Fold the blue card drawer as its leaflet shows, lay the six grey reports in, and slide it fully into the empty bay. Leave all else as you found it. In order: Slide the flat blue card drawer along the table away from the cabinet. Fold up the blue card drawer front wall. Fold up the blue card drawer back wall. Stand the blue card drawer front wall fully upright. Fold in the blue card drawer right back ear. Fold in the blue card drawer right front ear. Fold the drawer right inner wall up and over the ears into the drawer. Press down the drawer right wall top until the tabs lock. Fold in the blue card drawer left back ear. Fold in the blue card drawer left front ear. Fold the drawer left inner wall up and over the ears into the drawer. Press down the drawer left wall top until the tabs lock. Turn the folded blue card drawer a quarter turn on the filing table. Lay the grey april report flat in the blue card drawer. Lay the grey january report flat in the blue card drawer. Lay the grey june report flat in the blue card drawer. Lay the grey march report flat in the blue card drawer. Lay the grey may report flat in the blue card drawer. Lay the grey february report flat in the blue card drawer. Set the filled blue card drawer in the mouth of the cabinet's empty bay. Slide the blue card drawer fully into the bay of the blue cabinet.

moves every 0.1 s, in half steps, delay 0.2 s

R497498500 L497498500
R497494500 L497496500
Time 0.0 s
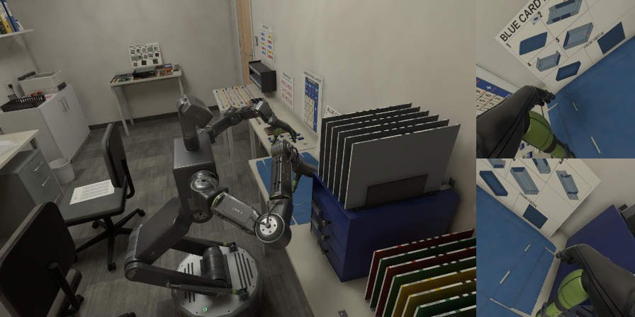C530 R555670470500600500599500517096t515488623i521606624m504606625r487607622l472604602e513653399 L547672573499600499402499481096t515512623i521394624m504394625r487393622l472396602e482651627

R497486500e500490500 L497486500e500490500
R500476500e500478500 L498476499e500476500
R500466500e500468500 L500466500e502468501
R497458500e500460500 L500456500e502460501
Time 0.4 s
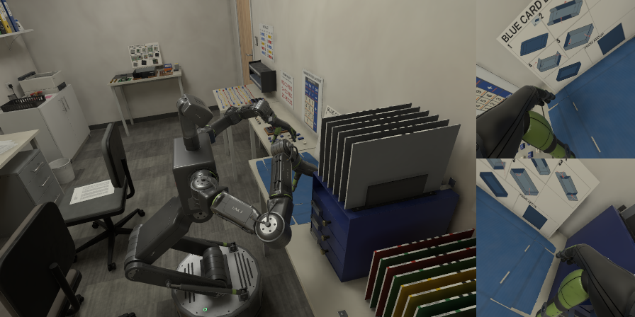C530 R555669470500600500598500517096t515488623i521606624m504606625r487607622l472604602e513652399 L547670573499600499402499481096t515512623i521394624m504394625r487393622l472396602e482650627

R497450500e502454501 L497450500e501454498
R497448500e502456501 L497448500e502454501
R497450500e502456501 L497450500e501456498
R498460499e500462500 L497460500e500464500
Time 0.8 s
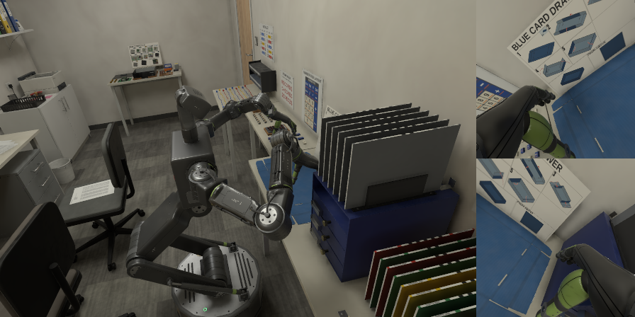C530 R555659470500600500599500517096t515488623i521606624m504606625r487607622l472604602e514643399 L547660573499600500402499481096t515512623i521394624m504394625r487393622l472396602e482641627

R498464499e500466500 L497464500e500466500
R497462500e500464500 L498462499e500462500
R497462500e500464500 L498462499e502462501
R497460500e500462500 L497460500e500462500
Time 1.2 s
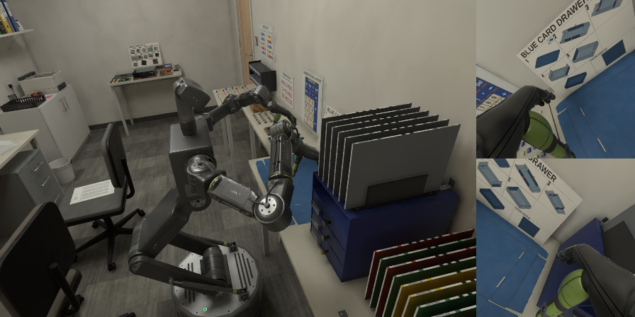C530 R555650470500600500599500517096t515488623i521606624m504606625r487607622l472604602e514634399 L547651573499600500402499481096t515512623i521394624m504394625r487393622l472396602e482632627

R497460500e500460500 L499460502e500462500
R497456500e500458500 L497456500e500460500
R498460499e500462500 L497460500e500464500
R498462499e502466501 L497462500e500466500
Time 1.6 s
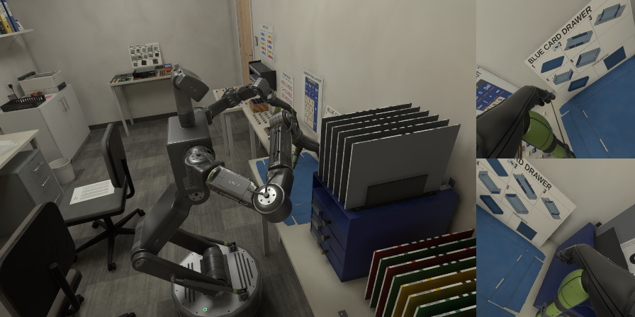C530 R555641470500600500598500517096t515488623i521606624m504606625r487607622l472604602e514626399 L547642573499600500402499481096t515512623i521394624m504394625r487393622l472396602e482623627

R497462500e502466501 L498462499e502464501
R499458502e502460501 L498460499e500460500
R499462502e500462500 L497462500e500462500
R497460500e500462500 L497458500e502462501
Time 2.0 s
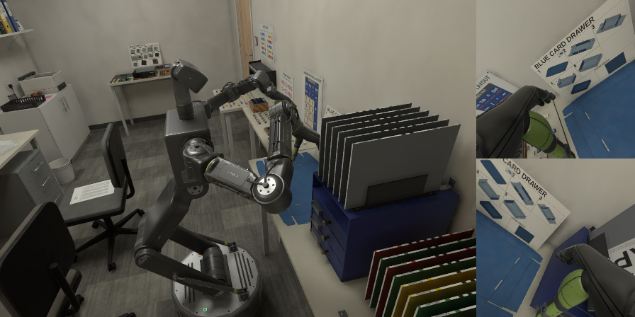C530 R555633470500600500599500517096t515488623i521606624m504606625r487607622l472604602e514617399 L547634573499600499402499481096t515512623i521394624m504394625r487393622l472396602e482615627

R497454500e500458500 L497454500e500456500
R497456500e500458500 L497458500e500460500
R497466500e498466499 L497466500e500466503
R497476500e497472498 L497476500e499472502
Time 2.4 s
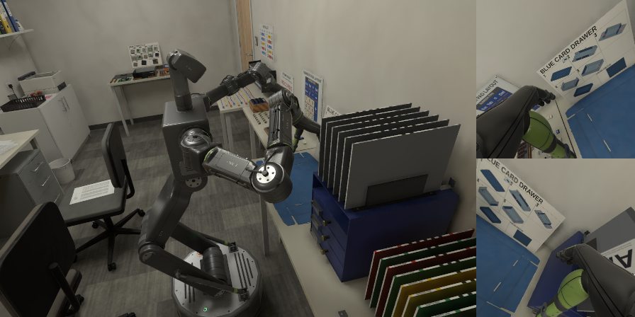C530 R555624470500600500598500517096t515488623i521606624m504606625r487607622l472604602e514608399 L547625573499600500402499481096t515512623i521394624m504394625r487393622l472396602e482606627

R498488499
L498498499
hold
L497494500
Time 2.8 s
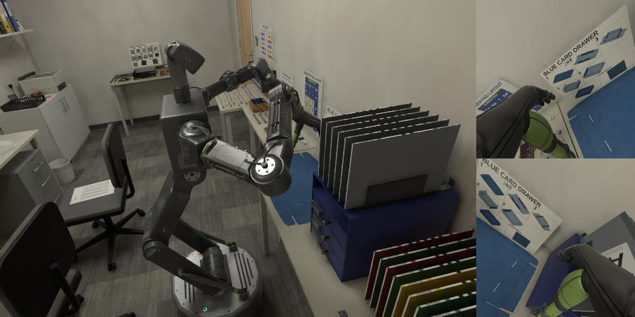C530 R555620470500600499598500517096t515488623i521606624m504606625r487607622l472604602e513602399 L547622573499600499402499481096t515512623i521394624m504394625r487393622l472396602e482600628

hold
R497496500
B494502500
B482506500
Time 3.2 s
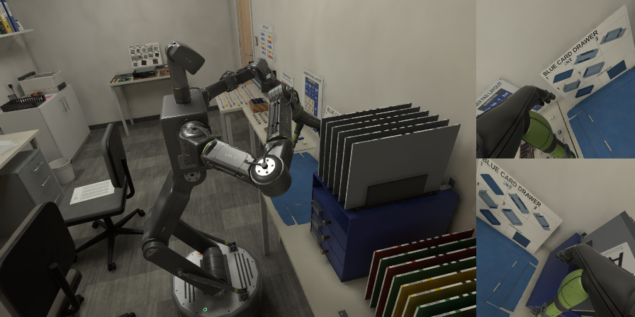C530 R555620470500600500598500517096t515488623i521606624m504606625r487607622l472604602e513602399 L547621573499600500402499481096t515512623i521394624m504394625r487393622l472396602e482600628

B467512500
B457516500
B452517500
B456515499
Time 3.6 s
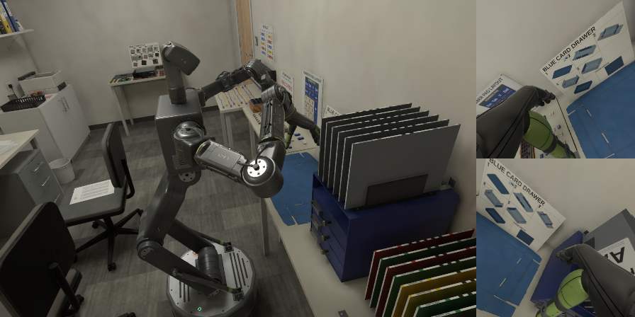C530 R546621471499600500598501517096t515488623i521606624m504606625r487607622l472604602e505602400 L538622574498600500402498481096t515512623i521394624m504394625r487393622l472396602e474600629

B466512499
B481507500
hold
hold
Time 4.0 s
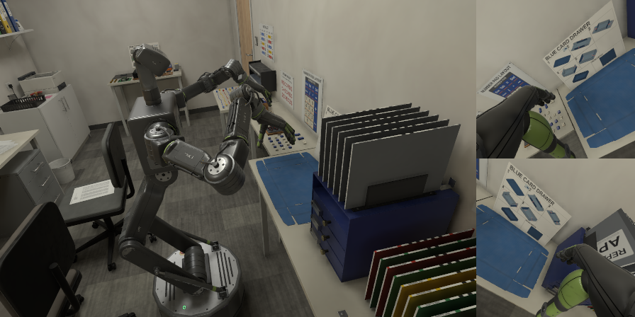C530 R524619475501600499599499517096t515488623i521606624m504606625r487607622l472604602e486602403 L516620578500600499402500482096t515512623i521394624m504394625r487393622l472396602e455600632

hold
hold
hold
hold
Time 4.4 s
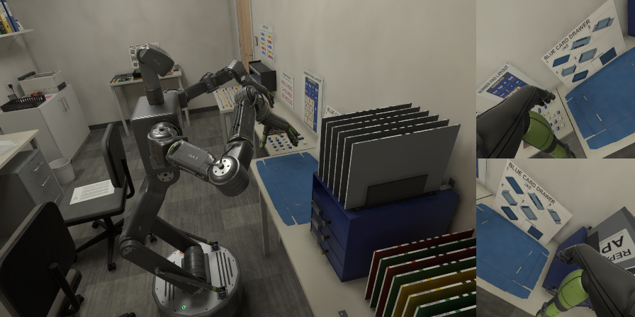C530 R528621475499600500599501517096t515488623i521606624m504606625r487607622l472604602e485602403 L520622577499600500402498482096t515512623i521394624m504394625r487393622l472396602e453600632

hold
hold
hold
hold
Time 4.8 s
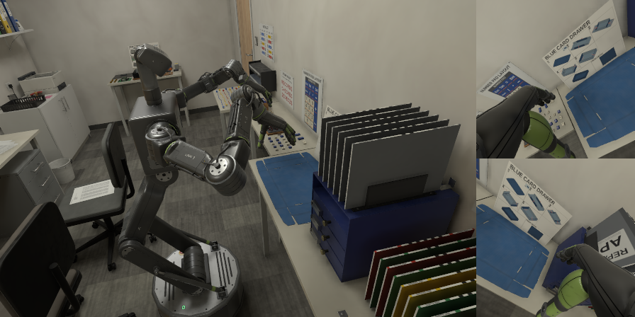C530 R526620475500600500599500517096t515488623i521606624m504606625r487607622l472604602e484602403 L518621578499600499402499481096t515512623i521394624m504394625r487393622l472396602e453600632

R507536498501496496500t500511501i500489501m500488500r500488500l500491504 L500526500498514496500t500496501i500505501m500505500r500505500l500503502
R518576496503492490500 L503556500496528492500
R524592496504492488500t500513501i500487500m500488500r500489500 L507568501497532490500i500506501m500505500r500505500l500503502
R525594497506492489500t500512500i500489500m500488500r500489500l501493503 L510568500497534490500t500497501i500501500m500501500r500504500l500503502
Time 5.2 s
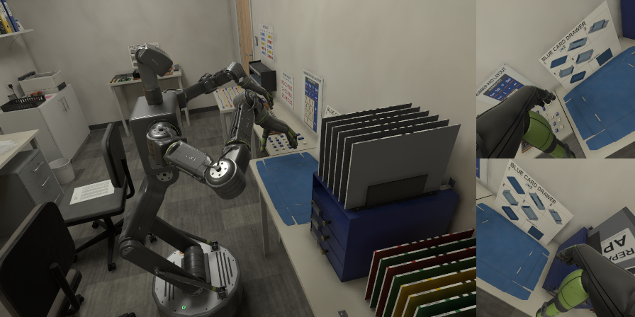C530 R528626474502600500598498519091t515494624i521599626m504600625r488600622l472600605e483604402 L519626577501600499401501489096t515510624i521398625m504396625r488396622l472397603e452602633

R526594495506490489500t500512500i500488500m500488500r500488500l501482503 L511568499496534492500t500488502i500505501m500502500
R526594495504490488500t500512500i500488500m500488500r500488500l500480503 L510568497496532492500t500497500i500501500m500503500
R525592497504492488500t500511500i500488500m500488500r500488500 L508566499496532489500t500489502i500506501
R525590497504492488500t500510500i500488500m500488500r500488500l500496500e484526495 L510566500496532489500t500504499i500499500m500501500
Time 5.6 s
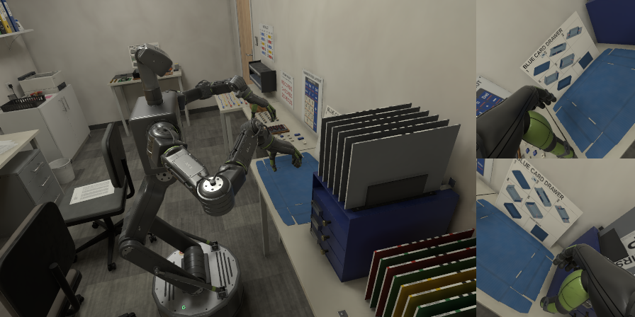C530 R534647474510599503596489526061t515509624i521584625m504585625r488585622l473584609e476613397 L522641577506600495401507514086t515502626i521402626m504400625r488401622l472401605e444611637

R526592495504492488500t500509500i500495500m500493500r500490500l500496500e487524497 L509566502496532492500
R526592495504490488500t500504500i500495500m500495500 L510566500496532492500i500497499
R525592497506490489500t500503500m500497500 L510566500495532491500
R525592497506492489500t500500499i500499500m500499500 L510568500495532491500
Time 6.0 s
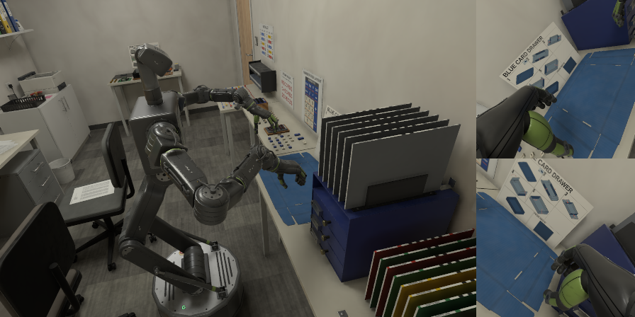C530 R541668473518598507593481532037t515520625i521572625m504573625r488572622l472574610e472619395 L524656577511599490409514538086t515503625i521403626m504402625r488401622l472401605e438618639

R525592497504492488500t501510498i500495499m500497499 L508568499497532490500e502520494
R524584496503492490500t500502500i500499500m500499500 L508566499497532490500
R514550498502496494500t500507499i500495499m500497499 L511564499497532490500
R504516498t499497501i500502500m500501500 L511568499497534490500
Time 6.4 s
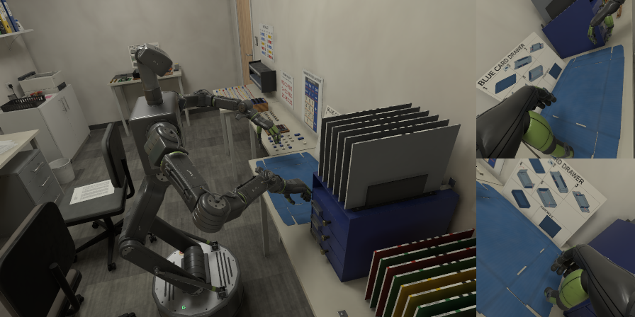C530 R547688472525596511588473538028t516526623i521568625m504570625r488570622l472572610e470628397 L527672577515598484422521558088t515504625i521402625m504401625r488401622l472401605e437623638

R500498500m500501500 L510566500497534490500
L509560502497532490500
L506536499498520493500
hold
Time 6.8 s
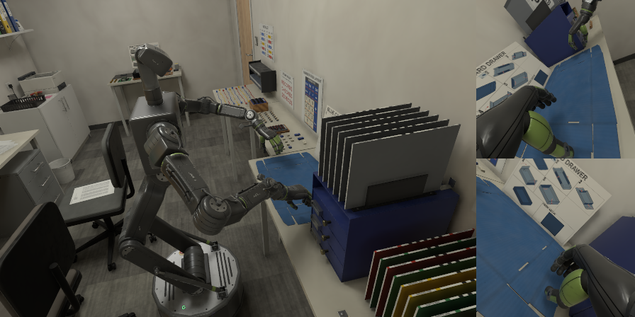C530 R549693472526596512587471539030t515525624i521569625m504570625r488570622l472572610e470632399 L530687576516596478440528575088t515504625i521402625m504401625r488401622l472401605e440632633

hold
hold
L497498500
hold
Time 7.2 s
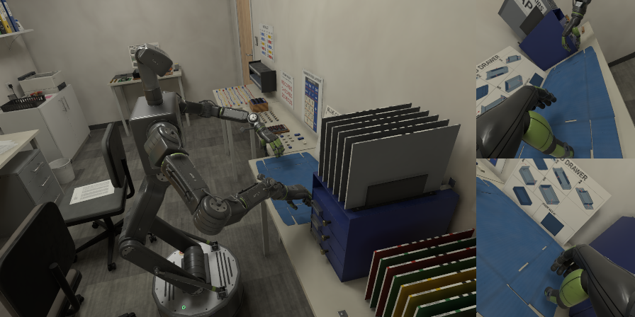C530 R549692472526596512587471539031t515524624i521570625m504570625r488570622l472572610e470632399 L530690576517596476445529578088t515504625i521402625m504401625r488401622l472401605e441636630

R497498500 L497498500
R497496500 L494496501
hold
hold
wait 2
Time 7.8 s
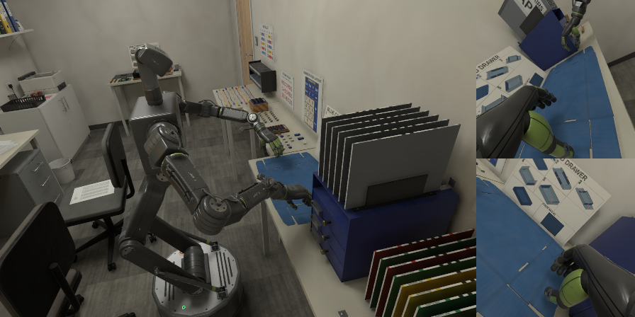C530 R549692472526596512588471539031t515524624i521570625m504570625r488570622l472572610e470632399 L530690576517596476445529578088t515504625i521402625m504401625r488401622l472401605e441636631

Le497520490
L500498500e493536482
Le493538479
Le493536479
Le494536478
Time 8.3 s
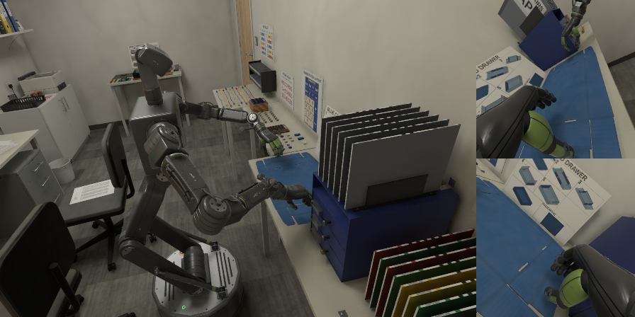C530 R549692472526596512588471539031t515524624i521570625m504570625r488570622l472572610e470632399 L530690576517596476445529578088t515504625i521402625m504401625r488401622l472401605e440640629

Le494538475
L499498502e495536474
Le499522482
hold
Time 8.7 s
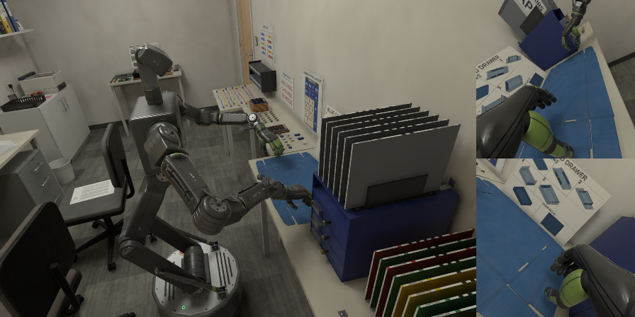C530 R549692472526596512588471539031t515524624i521570625m504570625r488570622l472572610e470632399 L530690576517596476445529578088t515504625i521402625m504401625r488401622l472401605e438648624

hold
hold
R497498500
Re492516501
Re482530504
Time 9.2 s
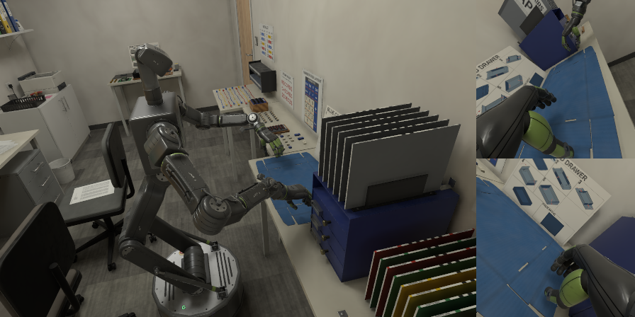C530 R549692472526596512588471539031t515524624i521570625m504570625r488570622l472572610e470632399 L530690576517596476445529578088t515504625i521402625m504401625r488401622l472401605e438651622

Re481534505
Re481534508
Re480536510 L497498500
Re479536511
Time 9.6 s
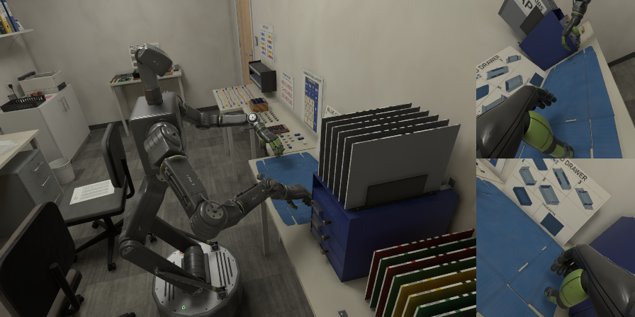C530 R548692472526596512587471539031t515524624i521570625m504570625r488570622l472572610e467637399 L530690576517596476445529578088t515504625i521402625m504401625r488401622l472401605e438651622

Re479538514
R498498499e483532512
Re489518507
hold
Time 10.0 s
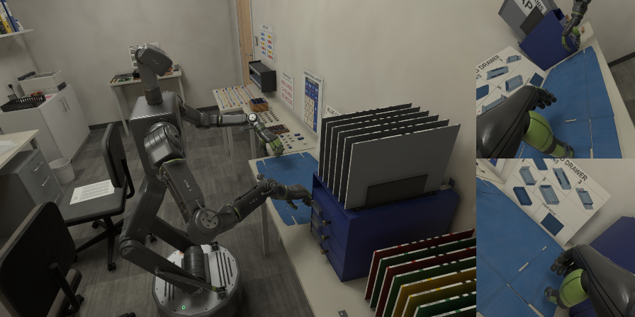C530 R548692472526596512587471539031t515524624i521570625m504570625r488570622l472572610e463645402 L530690576517596476445529578088t515504625i521402625m504401625r488401622l472401605e438651622

hold
hold
R498530499 L498530499500498500500
R501558498 L498558496
R500556500 L496558495
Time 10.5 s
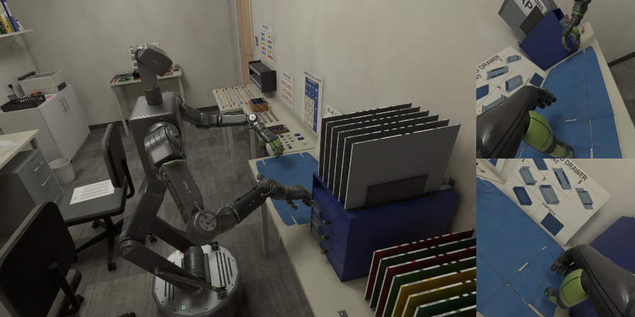C530 R548692472526596512587471539031t515524624i521570625m504570625r488570622l472572610e461647403 L530690576517596476445529578088t515504625i521402625m504401625r488401622l472401605e438651622

R499536502501500498500 L498536499
R497516500 L497516500
R496516499
Rt501496501
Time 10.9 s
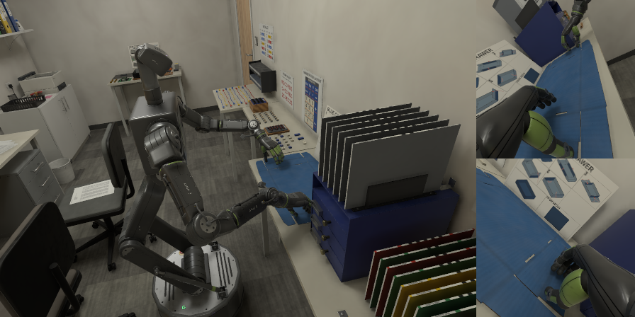C530 R549702472527596512587470539030t514525624i521570625m504570625r488570622l472572610e460651406 L530701576517596476445530578088t515505625i521402625m504401625r488401622l472401605e438655618

hold
Rt501495501
R500510500 Lt500501499
R498508499t502494502 L499506502
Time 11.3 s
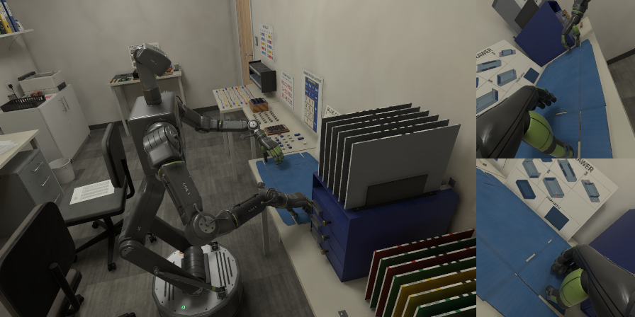C530 R549702472527596512587471539028t514527623i521570625m504570625r488570622l472572610e460651406 L530701576517596477445529578087t515504625i521402625m504401625r488401622l472401605e438655618

R497506500 L499504502
R497504500t501493502 L497504500
R488504499 L488504499
R478504496t501493501 L480502497
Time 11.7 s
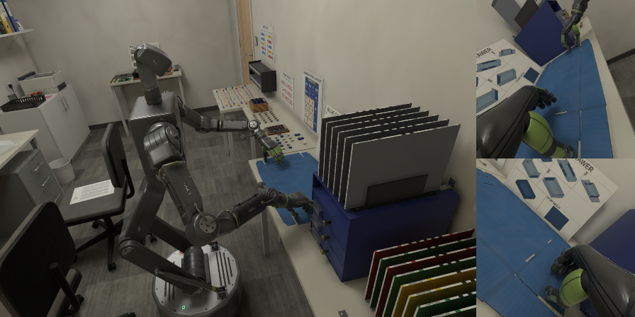C530 R549702472527596512587471539029t515526624i521570625m504570625r488570622l472572610e460651405 L530701576517596477444529578088t516504624i521402625m504401625r488401622l472401605e438654618

R464504495 L466502494
R455504493t501492501 L458502493
R453504492t501491501 L455502493t503502501
R456504491 L458502493
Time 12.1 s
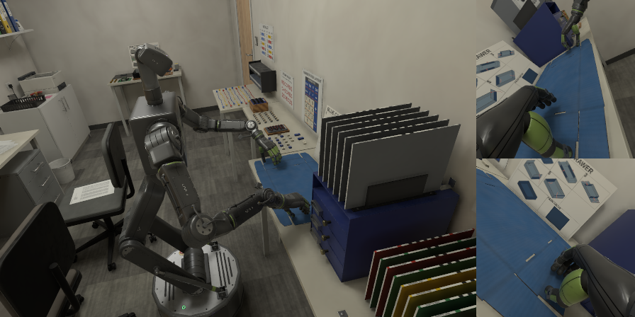C530 R544702471527596512587470539029t515526624i521570625m504570625r488570622l472572610e457651404 L525701575517596477445529578087t513504624i521402625m504401625r488401622l472401605e434655620

R459504491 L459502494
R463504492t500492501 L462504493t504502500
R475504496t499492501 L475504496
L487504497t504503499
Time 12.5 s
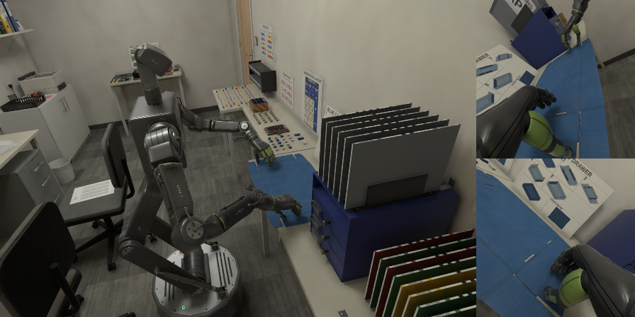C530 R536702469527595512587470539030t517525624i521570625m504570625r488570622l472572610e450650400 L517701574517596477445529578087t513504625i521402625m504401625r488401622l472401605e427655623

Rt499492501
R497504498 Lt504503499
R496500499t498492500 L497500498t505509498i500494499m500494500r500494500l500496498
R489474511501502498500 L506476489502504501500t505512497i500492499m500492500r500493500l500495497
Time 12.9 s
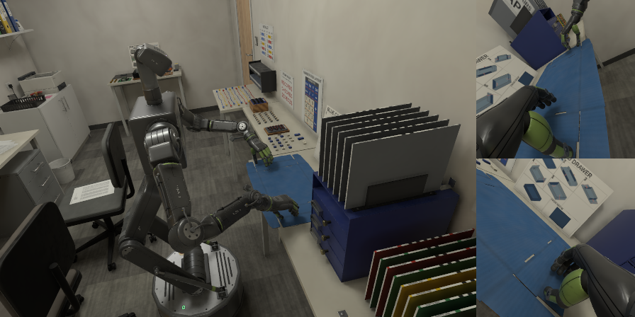C530 R534702469527596512587470539030t516524625i521570625m504570625r488570622l472572610e449650399 L515701573517596477445529578087t514504624i521402625m504401625r488401622l472401605e425654624

R481452528501502496500 L520454477508508503500t504512497r500493500
R466462554502502491500t500502500 L541466456514512508500t499503499
R448488576504502488500t500506500 L559496437519518512500t497498501
R443500587507502488500t501506500 L569510427523522513500
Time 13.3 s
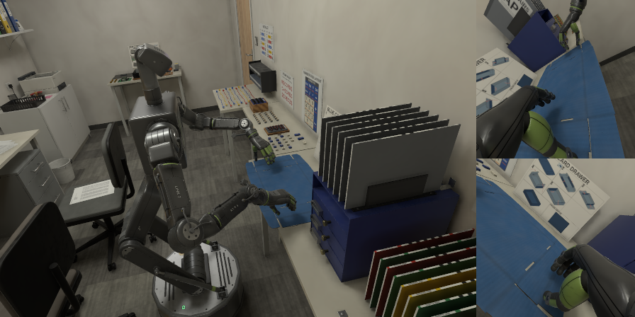C530 R531696474529595512587468538038t514517625i521570625m504570625r488570622l472572610e448650399 L518696570514597480448524582096t519516622i521394624m504394625r487393622l472398604e429653624

R441502589505502486500e454568566 L569512427524522511500
R443502587505502486500e452562572 L552516442521516509500
R440502588505502486500e446558577 L535522459514510505500t499499500
R440502588505504486500e440550580 L516530479506506502500
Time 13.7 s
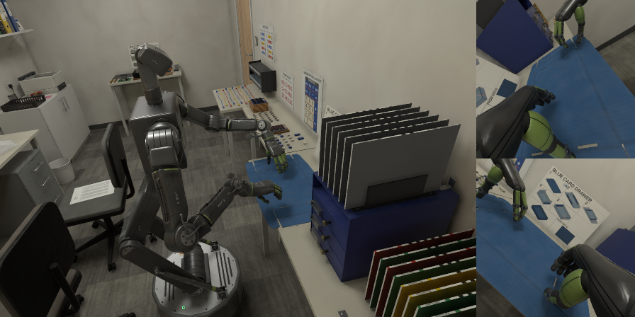C530 R519696493538591516584459536032t515523625i521570625m504570625r488570622l472572610e439664411 L533699555502600495460505591096t516513623i521394624m504394625r487393622l472399604e453651610

R444504586505502486500 L504532495
R452514575504502488500 L499522502
R465526551503502492500
R482542527
